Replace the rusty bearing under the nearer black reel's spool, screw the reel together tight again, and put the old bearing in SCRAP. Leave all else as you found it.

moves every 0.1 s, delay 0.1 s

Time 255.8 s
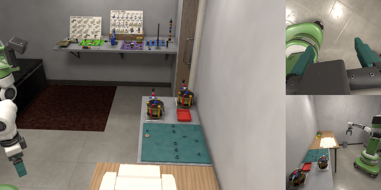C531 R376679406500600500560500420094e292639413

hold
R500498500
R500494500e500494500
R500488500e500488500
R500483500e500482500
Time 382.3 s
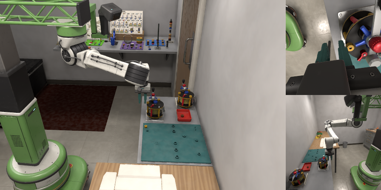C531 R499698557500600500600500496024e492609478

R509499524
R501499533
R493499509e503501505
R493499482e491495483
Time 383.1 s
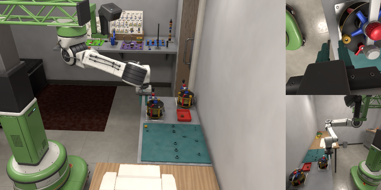C531 R501699553499600500600501496024e490607475

R493499509
R493499482
R503500472
R511500491e497494494
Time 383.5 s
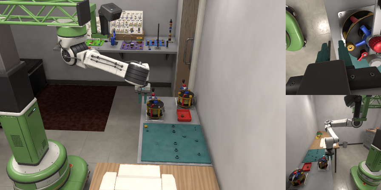C531 R499699557500600500600500496024e492609477

R509500524e513502522
R501499533e515506526
R493499509e503501505
R493499483
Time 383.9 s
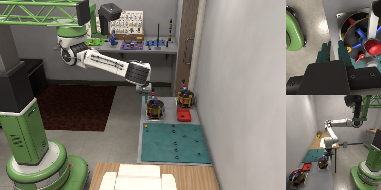C531 R501699561499600500600501496024e493609481

R503500472
R511500490
R509500524
R502500535
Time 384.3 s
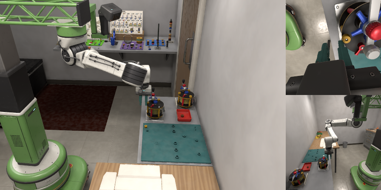C531 R501699553499600500600501496023e490607475

R493499515
R491499491e495497490
R497500481
R507500483
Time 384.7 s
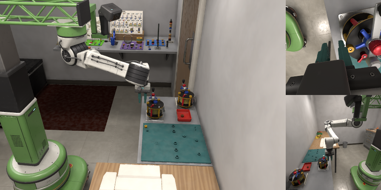C531 R499698559500600500600500496024e493609479

R510500492
R508499508
R507500527
R502500528
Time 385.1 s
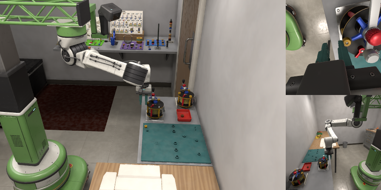C531 R501699556499600500600501496023e491608477

R493499507
R489499486e493497487
R497499478e490492481
R507500482
